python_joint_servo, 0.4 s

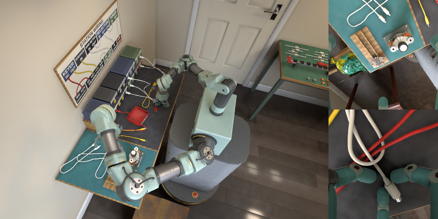R joints 64 52 -76 132 112 -117 -99, 361 -226 -1, 0 0 -100, -83 -56 0, 23, tips 0 -20 132, 17 10 132, -17 10 132. L joints 120 49 -93 97 -118 136 -89, 458 282 310, 0 0 -100, 0 -100 0, 142, tips 0 82 147, 71 -41 147, -71 -41 147. Torso joints 261. Base. Camera 152 599 1190, 12 -55 -83, -95 -29 5
right.servo_j([1.112, 0.915, -1.328, 2.296, 1.952, -2.035, -1.723])
right.gripper.move(0.023)
right.move_thumb(0.000, -0.020, 0.132)
right.move_index(0.017, 0.010, 0.132)
right.move_middle(-0.017, 0.010, 0.132)
left.servo_j([2.101, 0.847, -1.622, 1.697, -2.059, 2.372, -1.559])
left.gripper.move(0.142)
left.move_thumb(0.000, 0.082, 0.147)
left.move_index(0.071, -0.041, 0.147)
left.move_middle(-0.071, -0.041, 0.147)
torso.move(0.261)
base.move(0.000, 0.000, 0.000)

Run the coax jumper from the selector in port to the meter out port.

right.servo_j([1.110, 0.915, -1.328, 2.294, 1.951, -2.034, -1.724])
right.gripper.move(0.010)
right.move_thumb(0.000, -0.012, 0.133)
right.move_index(0.010, 0.007, 0.133)
right.move_middle(-0.011, 0.006, 0.133)
left.servo_j([2.101, 0.846, -1.622, 1.696, -2.059, 2.372, -1.559])
